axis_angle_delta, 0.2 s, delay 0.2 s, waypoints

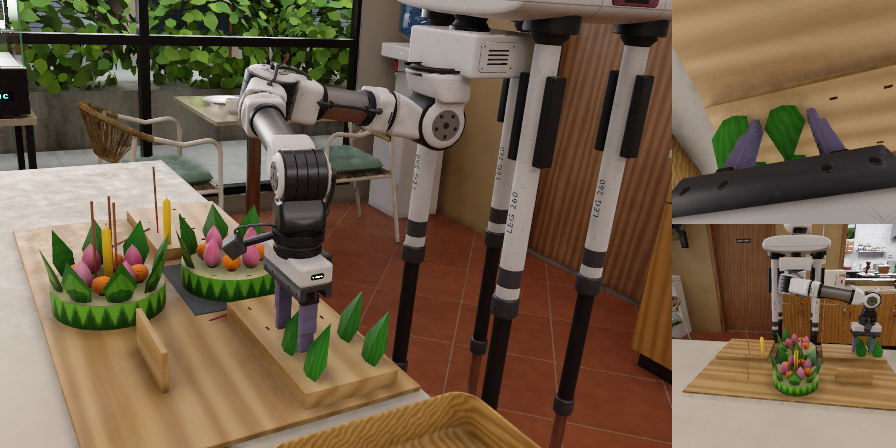R 710 322 63, -1 -1 -100, -2 -100 1, 58. Base. Camera 1108 1036 517, -50 -79 -34, -85 52 6

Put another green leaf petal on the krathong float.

position: 0.0 0.0 0.1; rotation: 0.95 -0.31 0.04 0.3; gripper: 1.5
base: -0.1 0.0 0.0
